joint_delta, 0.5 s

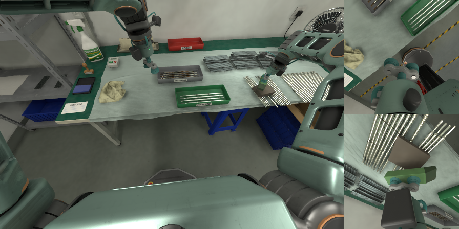R joints 126 36 4 60 33 -42 71, 622 -614 87, 18 -13 -97, -76 61 -22, 0. L joints 145 5 52 88 49 -55 125, 524 32 274, 3 -12 -99, -80 -60 5, 40. Torso joints 516. Camera 120 -7 554, 54 -6 -84, -10 -99 0

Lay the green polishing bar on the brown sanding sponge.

R506543494533494549502500 L500501500501500501500500
